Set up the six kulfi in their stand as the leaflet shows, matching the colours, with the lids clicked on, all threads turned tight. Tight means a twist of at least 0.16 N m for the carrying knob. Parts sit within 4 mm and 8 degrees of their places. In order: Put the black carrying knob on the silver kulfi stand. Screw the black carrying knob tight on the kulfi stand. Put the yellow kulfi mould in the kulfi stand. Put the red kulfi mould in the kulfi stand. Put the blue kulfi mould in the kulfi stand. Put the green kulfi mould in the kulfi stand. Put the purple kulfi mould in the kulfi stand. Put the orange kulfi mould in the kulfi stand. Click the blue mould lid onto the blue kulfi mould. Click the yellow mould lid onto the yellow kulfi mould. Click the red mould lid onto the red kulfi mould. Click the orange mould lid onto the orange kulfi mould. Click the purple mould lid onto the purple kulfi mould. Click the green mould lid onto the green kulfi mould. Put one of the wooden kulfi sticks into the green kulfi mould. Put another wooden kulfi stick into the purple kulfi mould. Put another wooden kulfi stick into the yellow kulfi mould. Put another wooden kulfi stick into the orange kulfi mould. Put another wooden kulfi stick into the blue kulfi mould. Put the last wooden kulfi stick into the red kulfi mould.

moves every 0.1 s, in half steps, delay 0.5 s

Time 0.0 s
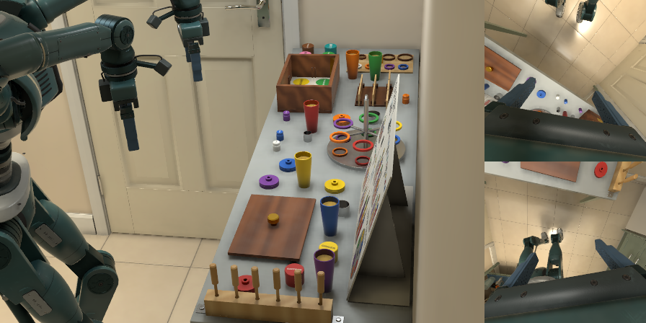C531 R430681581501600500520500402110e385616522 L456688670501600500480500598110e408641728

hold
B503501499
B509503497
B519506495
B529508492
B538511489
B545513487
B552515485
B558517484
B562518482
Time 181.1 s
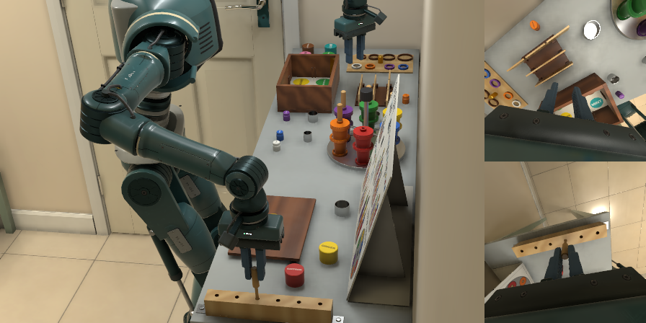C531 R488729523500600500403500523012e423659559 L562721741500600500416500445029e507662793

R500428500
R500400500
R503396504
R514414522
R527438546
R542464578
R552484599e523508493
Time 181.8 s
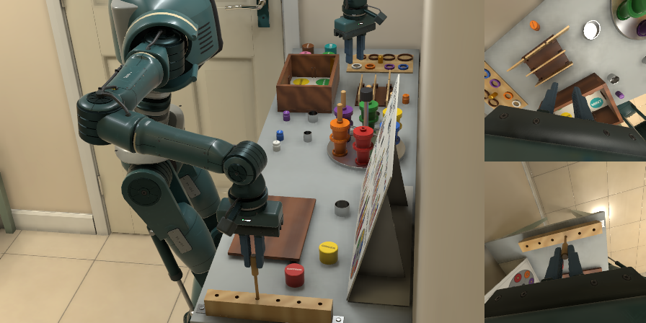C531 R488719523500600500403500523012e421660559 L562721741500600500416500445029e507662793

R556494609502500501500
R558498610
R555500611
R555500611503500499500
R556498609
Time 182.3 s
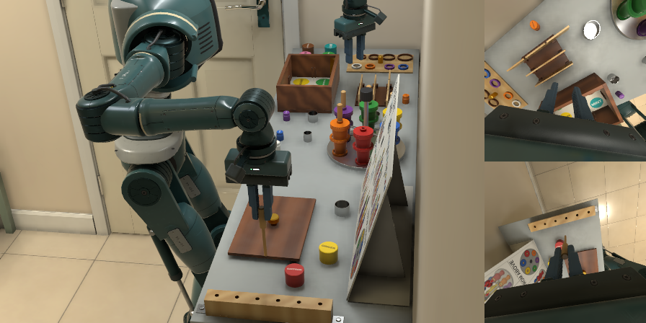C531 R494702536500600499403500523012e423658559 L562721741500600500416500445029e507662793

R556498609
R556500609
R556500609
R555498607e599506512
R555498607e601502520
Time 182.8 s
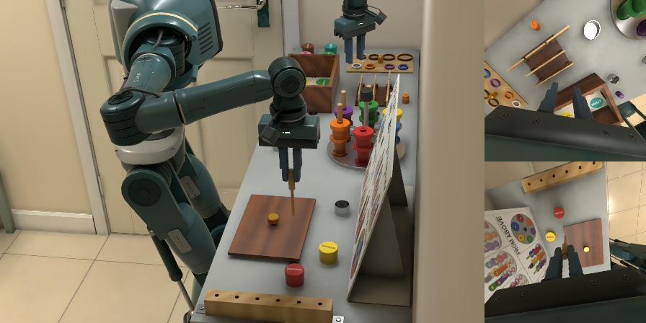C531 R509701565500600500403500524012e434660556 L562721741500600500416500445029e507662793

R556500609e604502528
R556500609e605502540
R557498607e603500548
R555498607
R555500607
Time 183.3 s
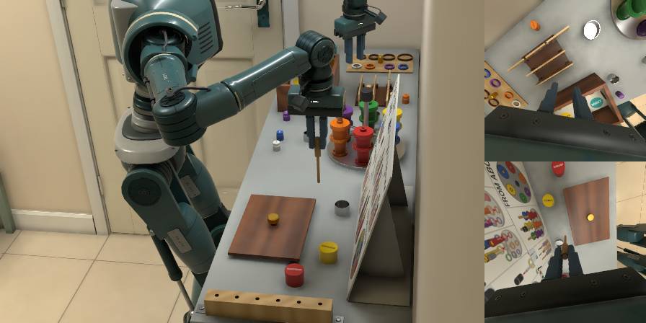C531 R525700593500600500403500524012e458662557 L562721741500600500416500445029e507661793

R556500609
R557498607
R554498604
R544500584
R531500560
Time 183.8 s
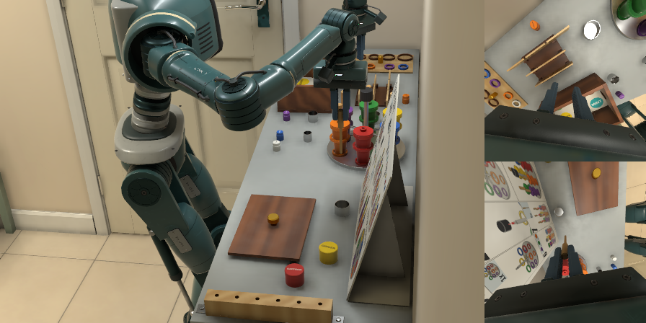C531 R540700622500600500403500524012e486662569 L562721741500600500416500445029e507662793

R516498530
hold
hold
R501500498
R502502501
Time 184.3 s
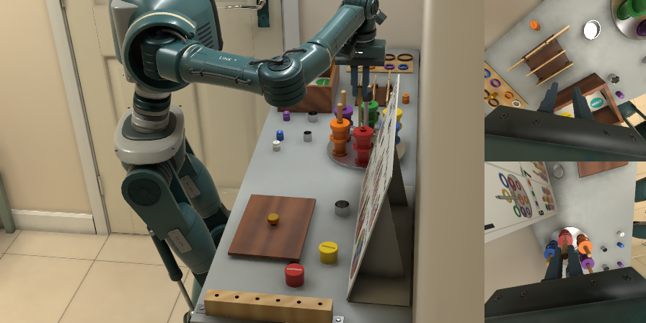C531 R554700648500600500403500524012e507662589 L562721742500600500416500445029e507662793

R503506508497500501500
R504510515495500502500
R504512515495500502500
R503514508
R501518503
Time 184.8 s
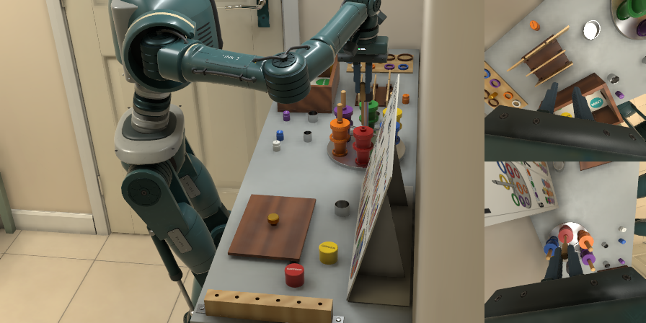C531 R555700650500600500403500524012e509661593 L562721741500600500416500445029e507662793

R500526500
R500544500
R500560500
R500562500
R500556500
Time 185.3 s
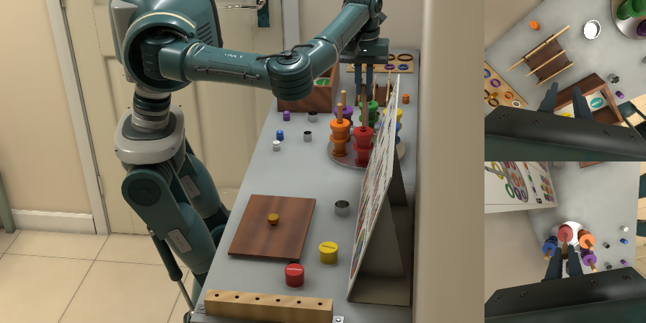C531 R556703653499600497403500524012e511662596 L562721741500600500416500445029e507662793

R498544499
R498528499
R500512500
hold
hold
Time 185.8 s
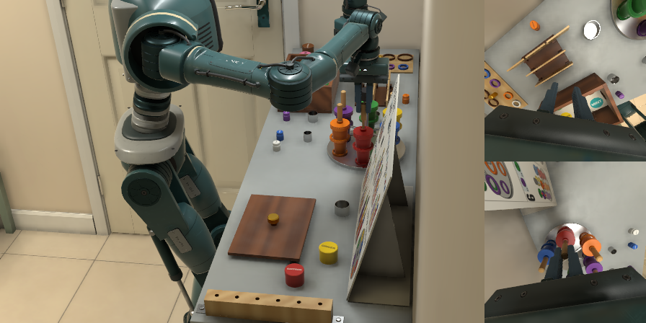C531 R556716653499600497403500524012e511668596 L562721741500600500416500445029e507662793

R500502500
R500500500499500502515
hold
hold
hold
hold
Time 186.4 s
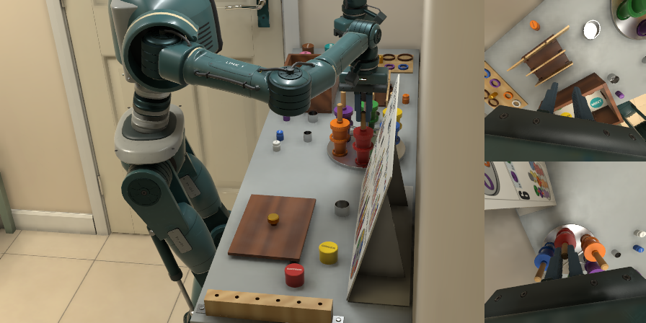C531 R556720653499600497403500524012e510670595 L562721741500600500416500445029e507662793

hold
R500466500
R497436492501500498518
R485428462503500499500
R469438427
R460450403504500500500
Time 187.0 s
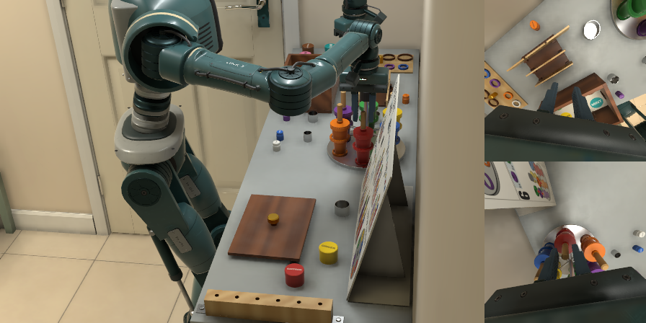C531 R556721653499600496403499524027e510670596 L562721741500600500416500445029e507662793

R457462397
R461474410503500499500e436486431
R471482435
R485492466
R494498488
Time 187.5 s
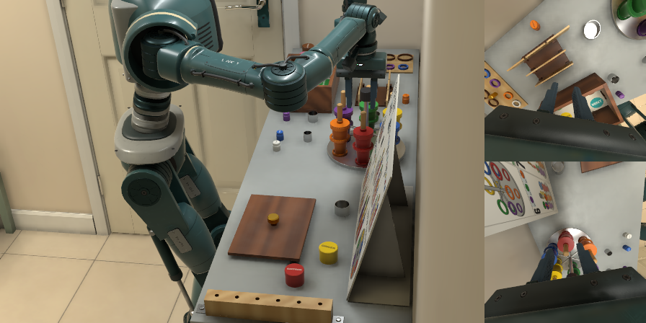C531 R553707645499600498403500524045e506665589 L562721742500600500416500445029e507662793

hold
hold
hold
hold
hold
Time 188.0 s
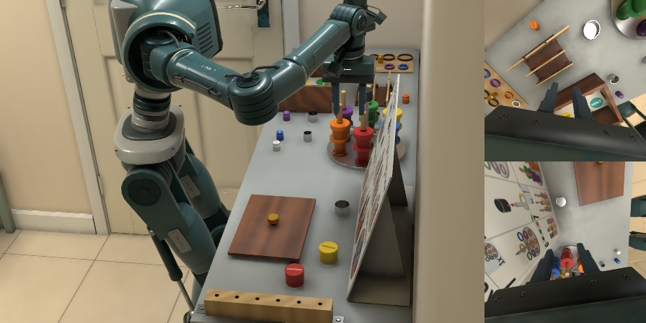C531 R544700626501600500403500524045e492662573 L562721741500600500416500445029e507662793

hold
hold
hold
hold
hold
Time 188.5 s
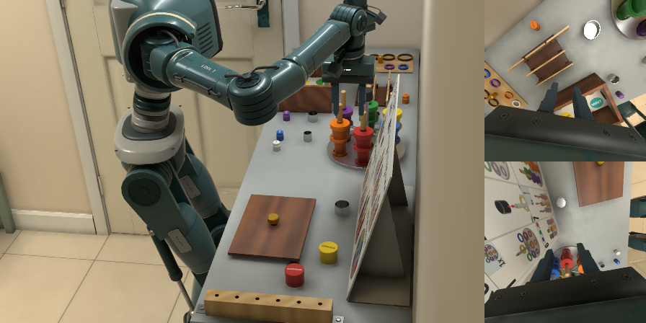C531 R544700625500600500403500524045e492662573 L562721741500600500416500445029e507662793

hold
hold
hold
hold
hold
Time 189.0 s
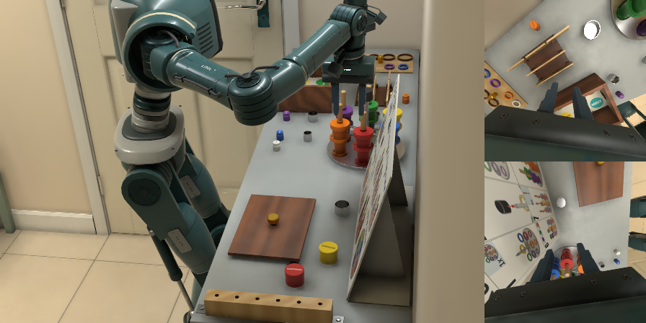C531 R544700625500600500403500524045e492662573 L562721741500600500416500445029e507662793

done
